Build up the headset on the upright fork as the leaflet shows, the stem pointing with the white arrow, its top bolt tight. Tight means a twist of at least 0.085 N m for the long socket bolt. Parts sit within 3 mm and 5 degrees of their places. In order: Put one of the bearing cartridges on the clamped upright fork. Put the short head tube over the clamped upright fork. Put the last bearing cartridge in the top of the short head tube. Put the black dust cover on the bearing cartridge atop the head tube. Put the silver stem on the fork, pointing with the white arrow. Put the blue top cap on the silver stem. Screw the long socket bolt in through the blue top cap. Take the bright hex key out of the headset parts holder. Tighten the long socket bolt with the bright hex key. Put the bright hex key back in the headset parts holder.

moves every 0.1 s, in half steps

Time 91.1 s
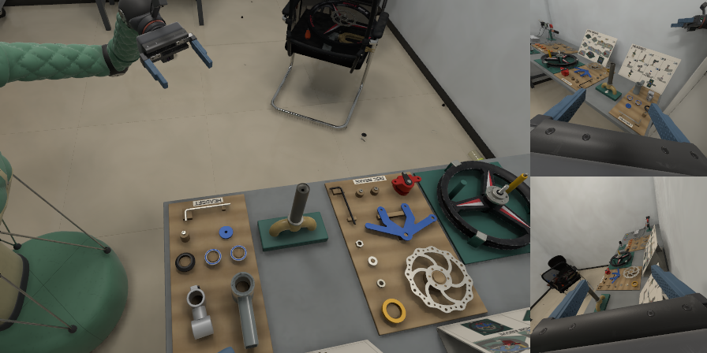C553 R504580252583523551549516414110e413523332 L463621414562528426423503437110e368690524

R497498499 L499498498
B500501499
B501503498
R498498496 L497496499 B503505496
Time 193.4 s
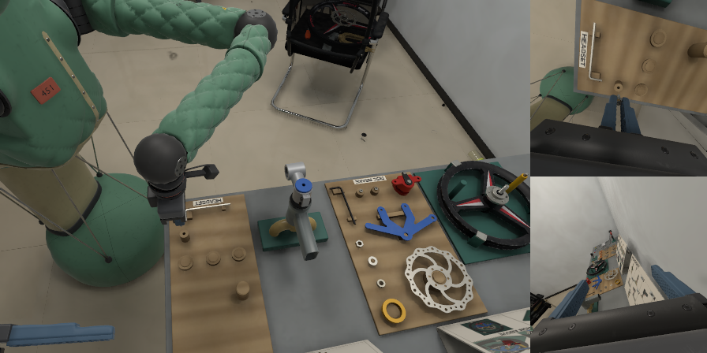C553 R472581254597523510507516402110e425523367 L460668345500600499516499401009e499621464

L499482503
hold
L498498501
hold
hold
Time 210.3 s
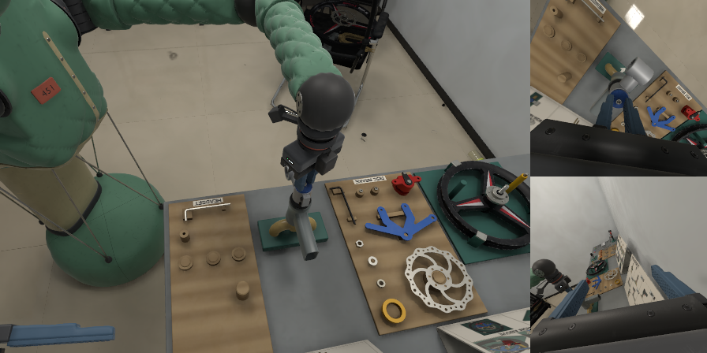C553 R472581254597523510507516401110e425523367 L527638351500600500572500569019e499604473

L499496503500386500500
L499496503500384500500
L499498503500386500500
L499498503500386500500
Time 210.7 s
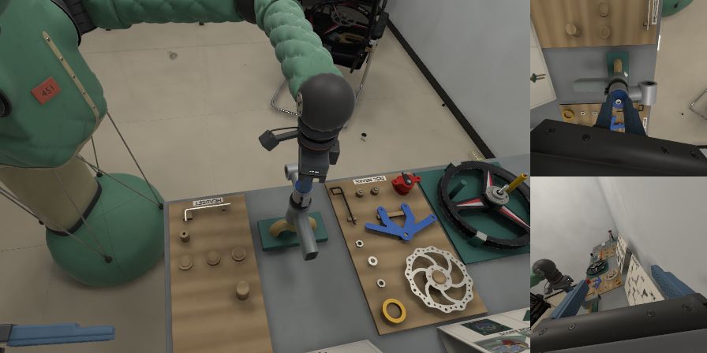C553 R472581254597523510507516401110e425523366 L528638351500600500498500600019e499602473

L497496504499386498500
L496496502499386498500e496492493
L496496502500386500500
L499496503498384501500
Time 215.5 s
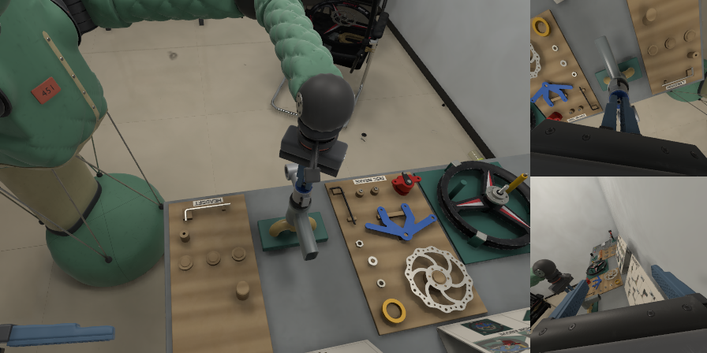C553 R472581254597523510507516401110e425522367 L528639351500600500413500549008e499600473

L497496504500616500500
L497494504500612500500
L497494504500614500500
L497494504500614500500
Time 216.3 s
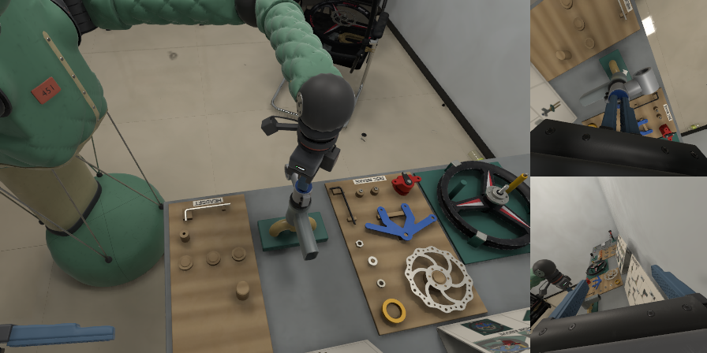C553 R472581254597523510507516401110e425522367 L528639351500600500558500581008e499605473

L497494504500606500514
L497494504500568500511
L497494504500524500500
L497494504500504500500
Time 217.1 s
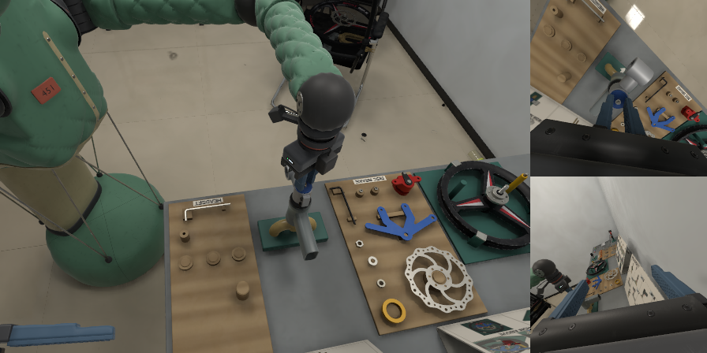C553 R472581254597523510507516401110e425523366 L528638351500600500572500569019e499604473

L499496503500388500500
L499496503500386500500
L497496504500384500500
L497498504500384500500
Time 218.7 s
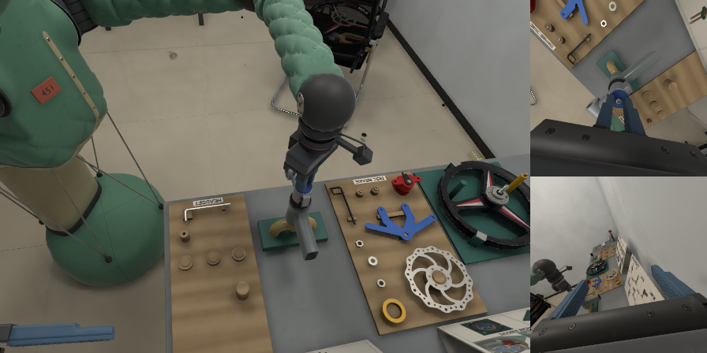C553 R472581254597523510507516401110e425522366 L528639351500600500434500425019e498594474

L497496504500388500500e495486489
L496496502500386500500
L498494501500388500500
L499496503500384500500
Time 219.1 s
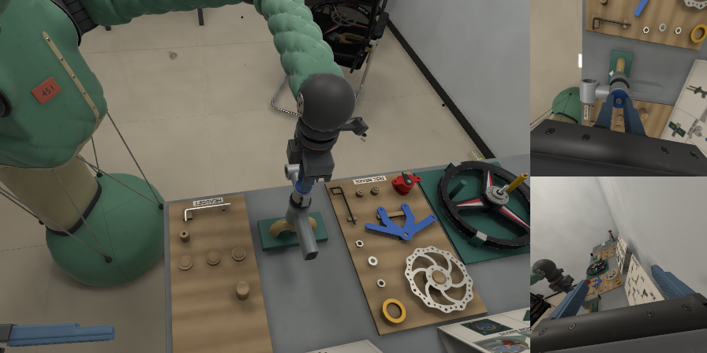C553 R472581254597523510507516401110e425523366 L527639351499600500521500402019e496590474

L499496503500386500500
L497496504500386500500
L497498504500386500500
L499496503500388500500
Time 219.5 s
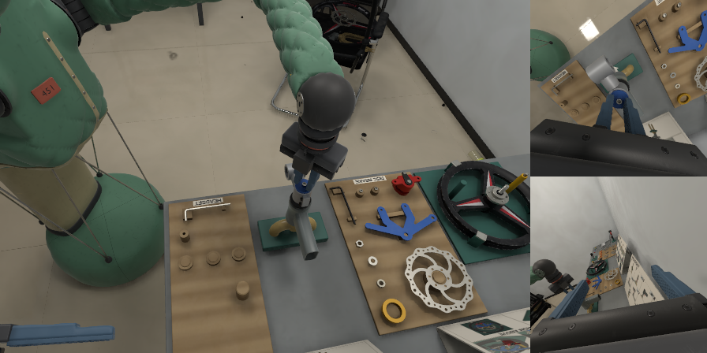C553 R472581254597523510507516401110e425523366 L528639351500600500587500450019e495585474

L498496501500394500500
L497496504500434500500
L497496504500474500500
hold
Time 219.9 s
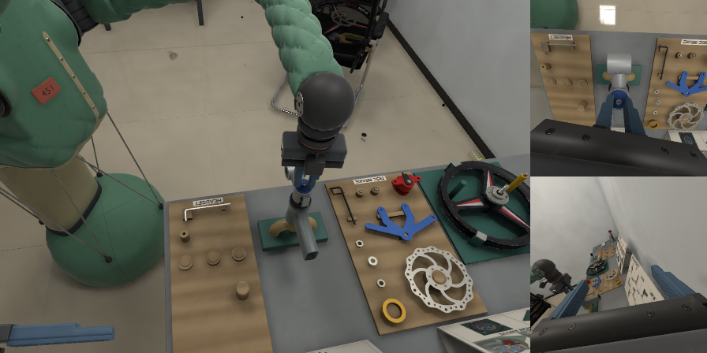C553 R472581254597523510507516401110e425523367 L528638351500600500600500499019e494582474

hold
L498498501500502500481
L498500501
hold
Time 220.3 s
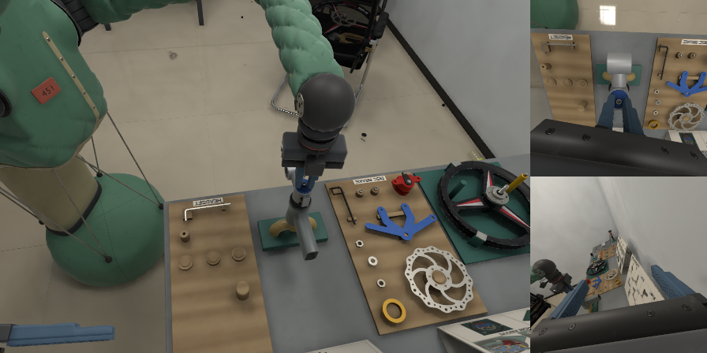C553 R472581254597523510507516401110e425523367 L528639351500600500600500498015e494582473

L497498504500506500500
L497498504500546500500
L497498504500588500500
L497498504500610500500
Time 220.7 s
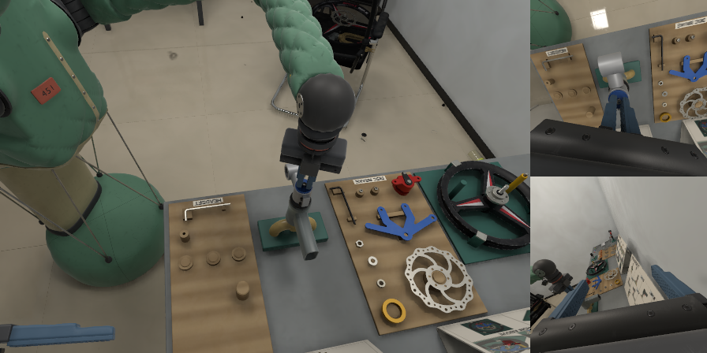C553 R472581254597523510507516401110e425523367 L528639351500600500594500467009e495584474

L497498504500614500500
L497498504500616500500
L497498504500614500500
L497498504500614500500
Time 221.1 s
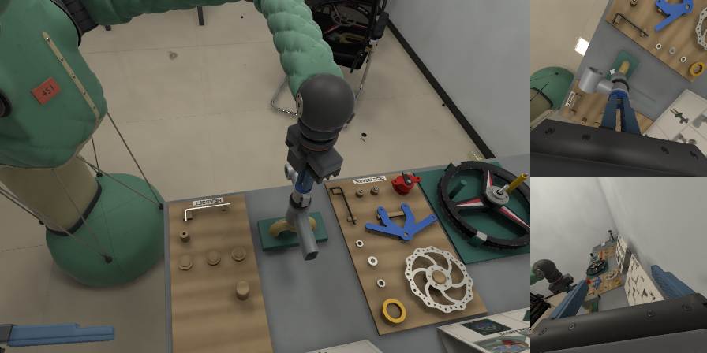C553 R472581254597523510507516401110e425523367 L528639351500600500539500408009e496589474

L497498504500614500500
L497498504501612502500
L497498504501616502500
L497498504500616500500
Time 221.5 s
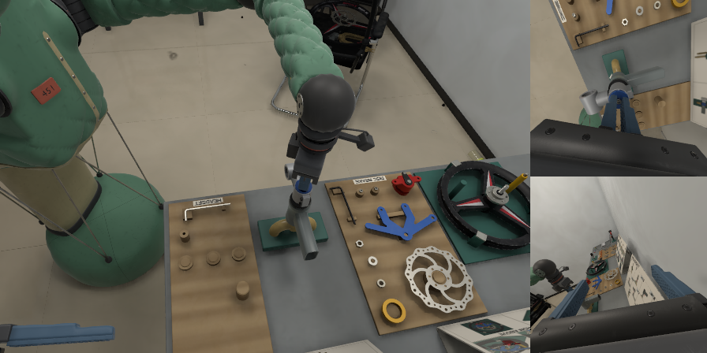C553 R472581254597523510507516401110e425523367 L528639351500600500459500409009e497594474

L497498504500614500500e503522488
L497498504500614500500
L497498504500614500500
L497496504501614502500
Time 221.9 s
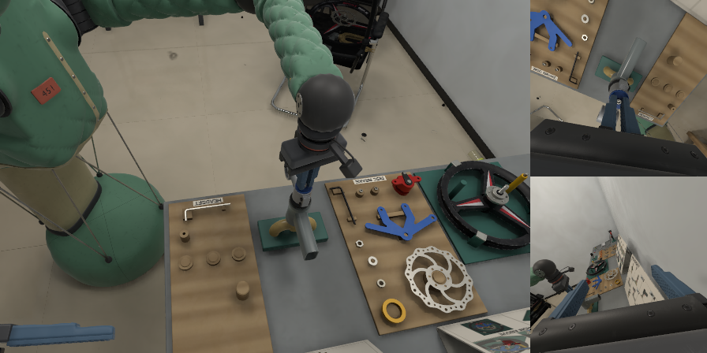C553 R472581254597523510507516401110e425523367 L528639351500600500405500470009e498597474

L497496504501612502500
L497496504500614500500
L497496504498614501500
L497496504500614500500
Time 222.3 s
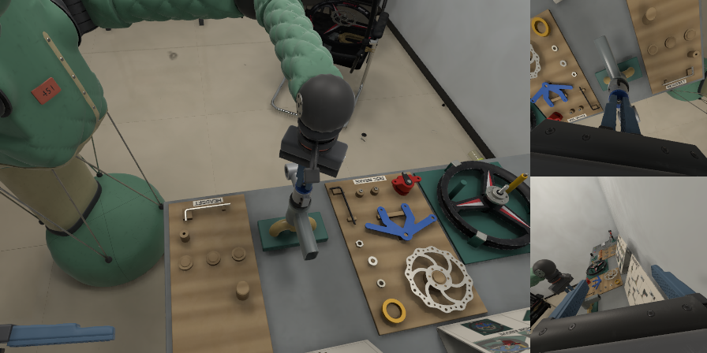C553 R472581254597523510507516401110e425523367 L528639351500600500409500541009e499600473

L497496504500614500500
L497496504500614500500
L497496504501614502500
L497496504500616500500
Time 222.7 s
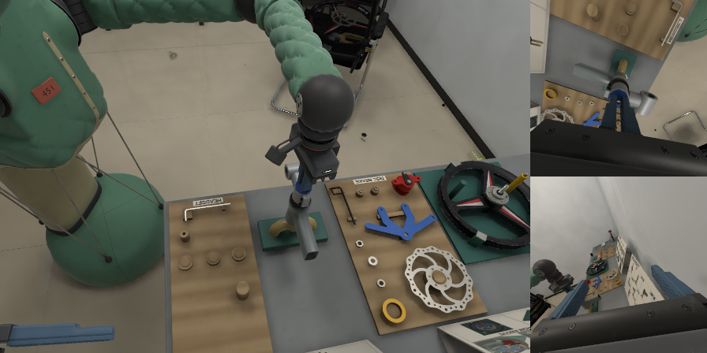C553 R472581254597523510507516401110e425523367 L528639351500600500479500598009e499602473

L497496504500612500500
L497496504500612500500
L497496504501616502500
L497496504501614502500
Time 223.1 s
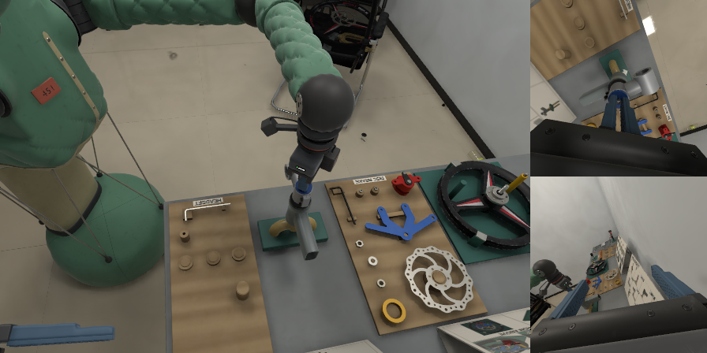C553 R472581254597523510507516401110e425523367 L528639351500600500557500582009e499605473

L497496504500608500515
L497496504500566500510
hold
L497496504500504500500
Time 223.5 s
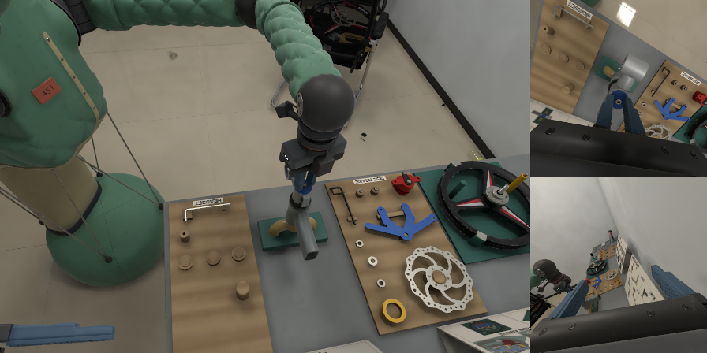C553 R472581254597523510507516401110e425523367 L528639351500600500590500543019e500606472

L499496503500492500500
L498498501500454500500
L498498501500412500500e497496490
L498496501500390500500
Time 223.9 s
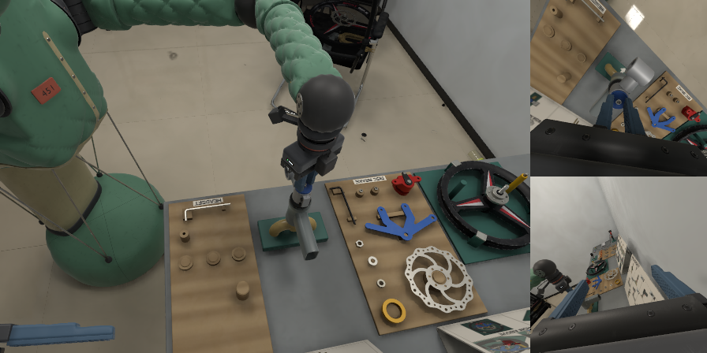C553 R472581254597523510507516401110e425523367 L528639351500600500572500569019e499605472

L499494503500388500500
L497498504500386500500
L497498504499384498500
L499496503499386498500
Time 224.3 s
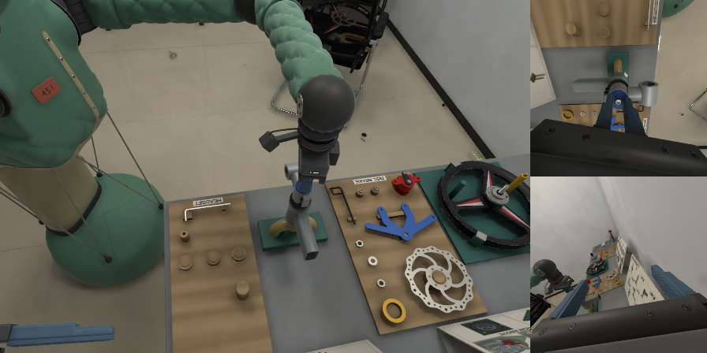C553 R472581254597523510507516401110e425522366 L527639351500600500497500600019e499602473

L499496503500386500500
L497496504500386500500
L497496504500386500500
L499496503500386500500
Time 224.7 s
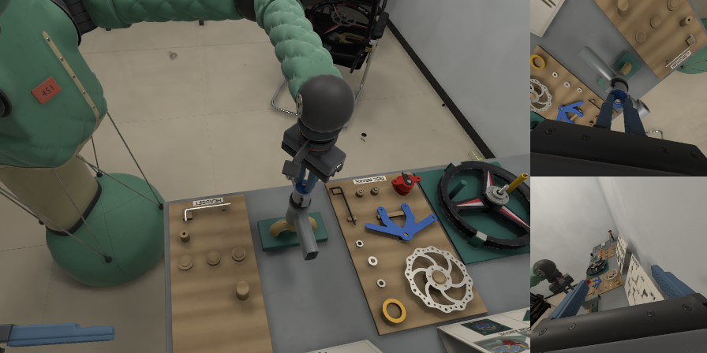C553 R472581254597523510507516401110e425522366 L527639351500600501432500573019e499600473

L499496503499386498500
L498496501499388498500e496494493
L496496502500388500500
L497498504500386500500
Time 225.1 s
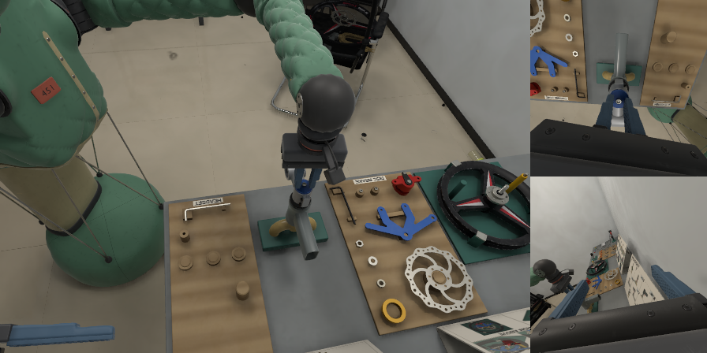C553 R472581254597523510507516401110e425522366 L528639351500600500400500498019e498598473

L499496503499388498500
L499496503499386498500
L499496503500384500500
L497496504500388500500e496492491
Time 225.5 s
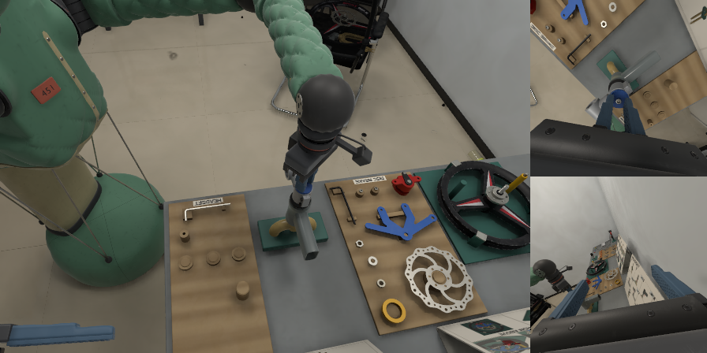C553 R472581254597523510507516401110e425522366 L528639351500600500434500425019e498595473

L497496504500386500500
L499496503500386500500
L498496501500384500500
L498498501499384498500
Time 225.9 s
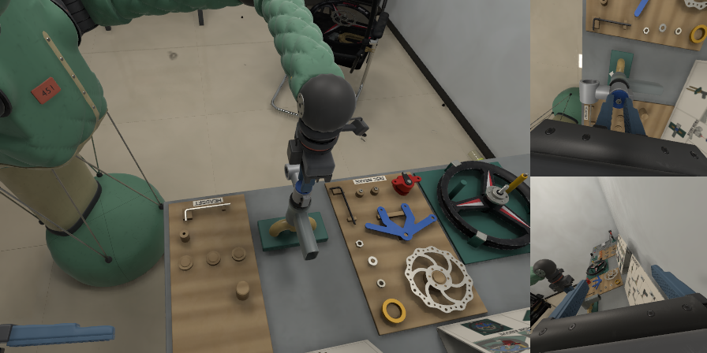C553 R472581254597523510507516401110e425522366 L528639351500600500522501402019e497591473

L497496504499386498500e495486489
L497496504500386500500
L499496503500388500500
L499498503500386500500
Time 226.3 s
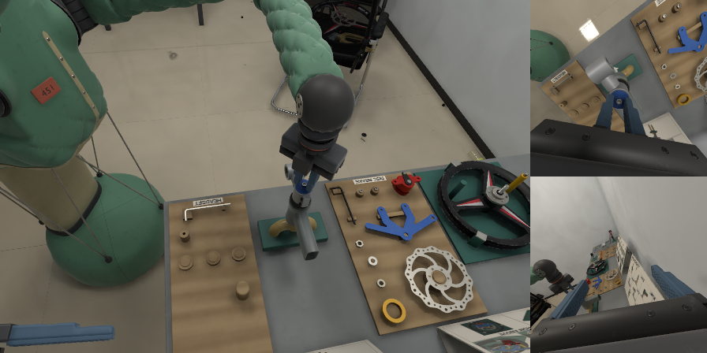C553 R472581254597523510507516401110e425522366 L528639351500600500587500450019e495586473

L499496503500394500500
L497496504500430500500
L496496502
hold
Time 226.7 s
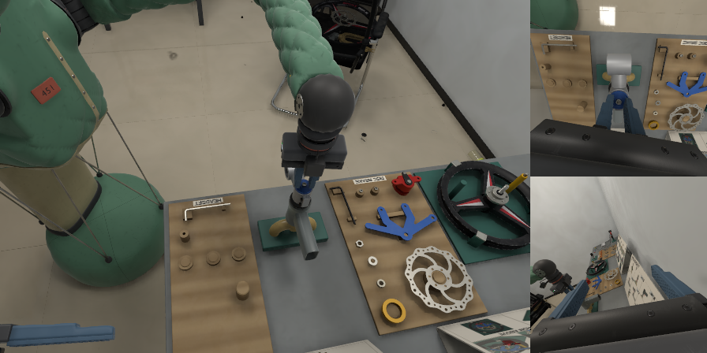C553 R472581254597523510507516401110e425523366 L528639351500600501600500499019e494583473

hold
L499498503498500501481
hold
hold
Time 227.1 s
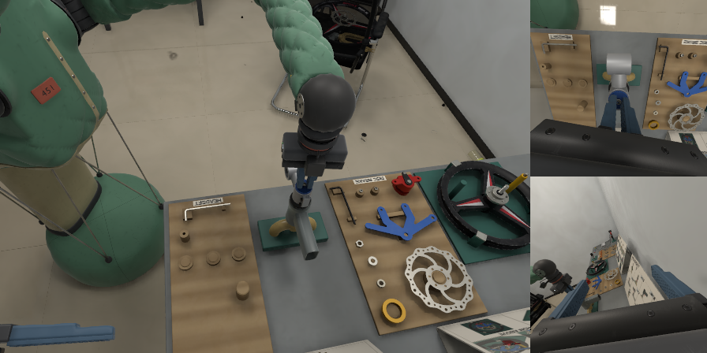C553 R472581254597523510507516401110e425523367 L528639351499600500600501499008e494583474

L496498502499508498500
L496498502499546498500
L496498502500588500500
L496498502500610500500
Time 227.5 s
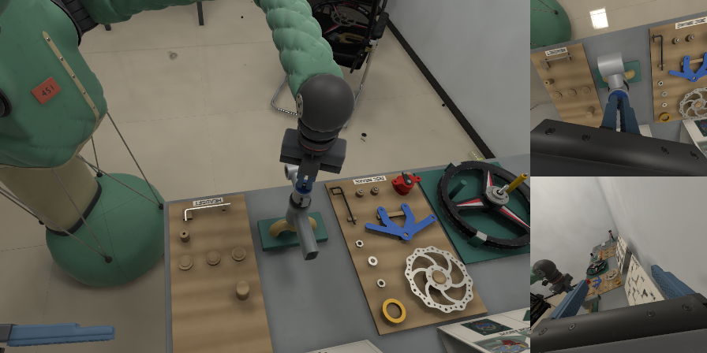C553 R472581254597523510507516401110e425522366 L528639351500600500594500467008e495585474

L496498502500614500500
L496498502500616500500
L496496502500616500500
L496496502498616501500
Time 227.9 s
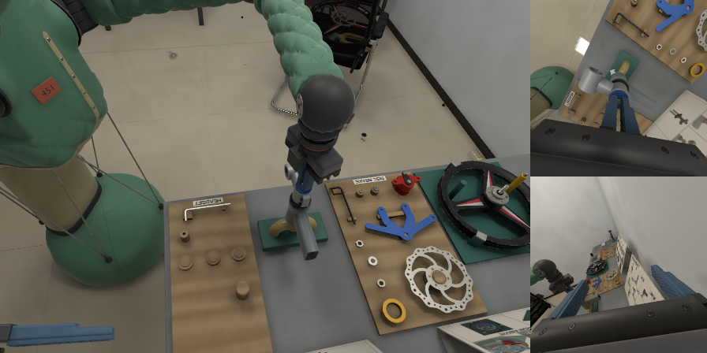C553 R472581254597523510507516401110e425522366 L528639351500600500540500408008e496590474

L496496502498616501500
L496496502500616500500e504526489
L496496502500616500500
L496496502500616500500
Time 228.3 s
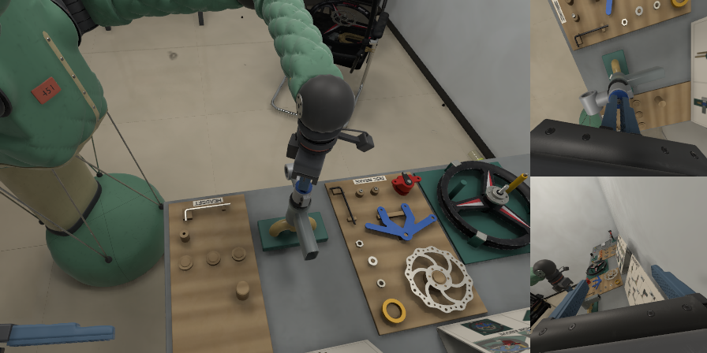C553 R472581254597523510507516401110e425522367 L528639351500600500468500405008e497594473

L496496502498614501500
L496496502498618501500
L496498502500614500500
L498498501500616500500
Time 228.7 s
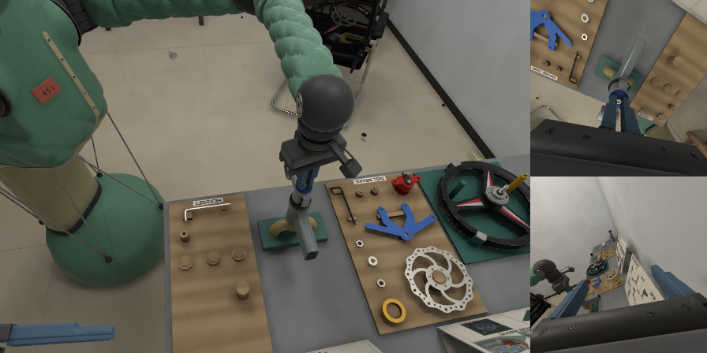C553 R472581254597523510507516401110e425522366 L528639351500600500408500460009e498597473

L498498501498614501500
L496498502498616501500
L497498504500606500514
L497498504500568500511
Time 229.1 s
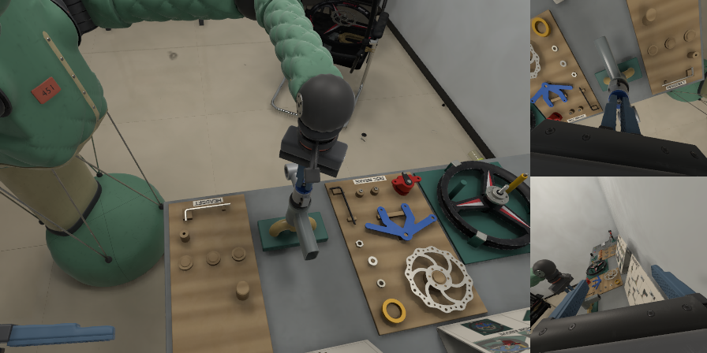C553 R472581254597523510507516401110e425522366 L528639351500600500412500548010e499600473

L496496502500526500500
hold
L499496503
hold
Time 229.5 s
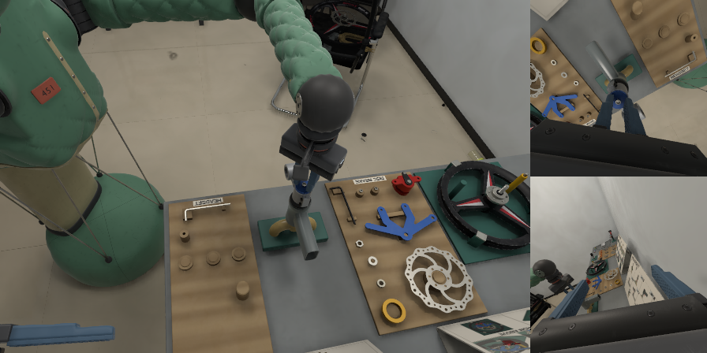C553 R472581254597523510507516401110e425522366 L527639351500600500419500558019e499601473

hold
hold
L497492504
L496486502
L490484503496496497500
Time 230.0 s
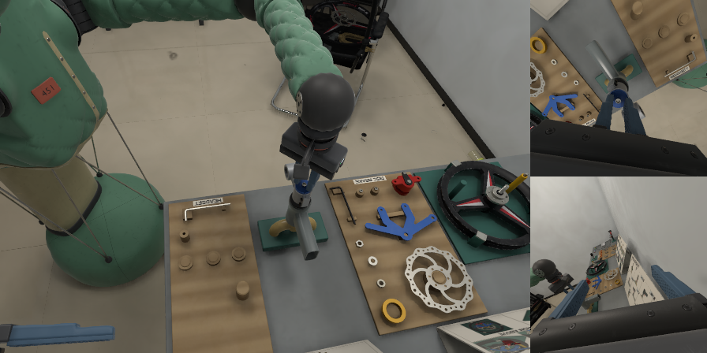C553 R472581254597523510507516401110e425522366 L527638351500600500419500558019e499600473

L484486503494488496500
L475492508488480495500
L464498509485470492500e505502529
L453508508481460489500
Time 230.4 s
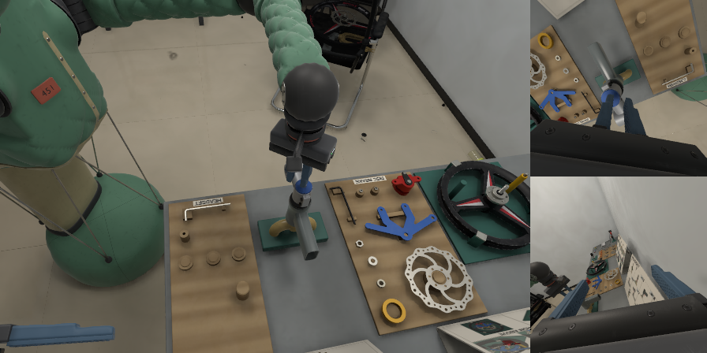C553 R472581254597523510507516401110e425523367 L523637351505600493411508545019e499599479

L446516508478454486500
L438528510475448485500
L435532512472444485504
L437532513472442483500
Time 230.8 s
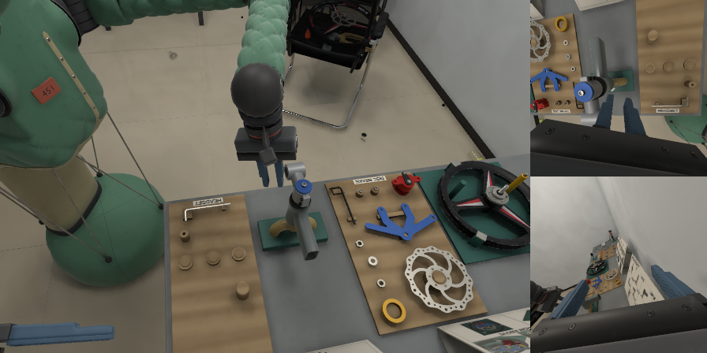C553 R472581254597523510507516401110e425523366 L512642353519597482403521513019e500600490

L437532513474442484500
L435532514472444485500
L434534515472442483500
L436532516472442485500
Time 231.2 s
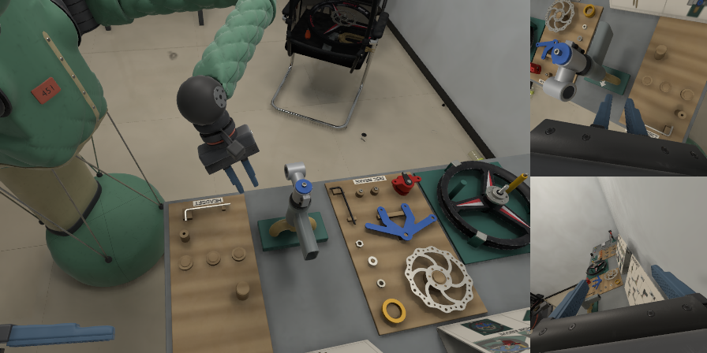C553 R472581254597523510507516401110e425523366 L497650356543587475413532462023e501600492

L435534516472442485507
L434532519472442483500
L436530520474442484500
L432532520474442484500e498526432
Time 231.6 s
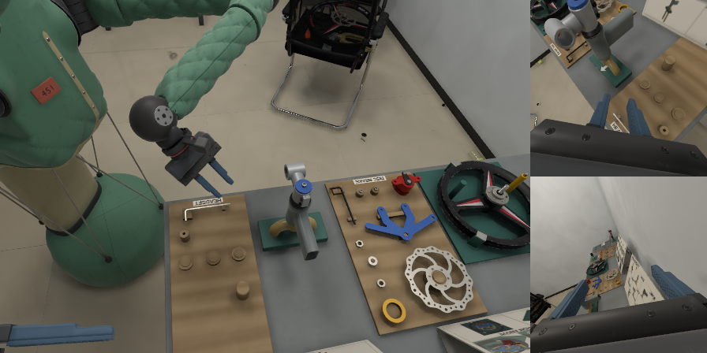C553 R472581254597523510507516401110e425523366 L484657359562576481441529425030e501604484

L434534519474442484500e488486421
L441536520473442482500e474440410
L447538519473442482500e467428405
L456546519475444485500e462442405
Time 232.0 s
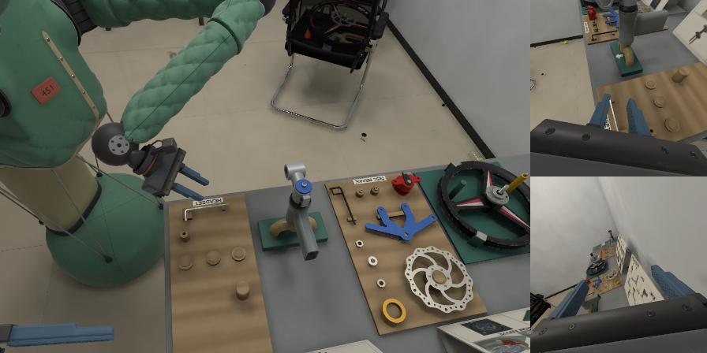C553 R472581254597523510507516401110e426523366 L471666363576564495481516403030e496595465

L466552517478450486500e466464412
L478554513481458489500e468480422
L487552509485468492500e477492440
L495546507488478495500e479490452
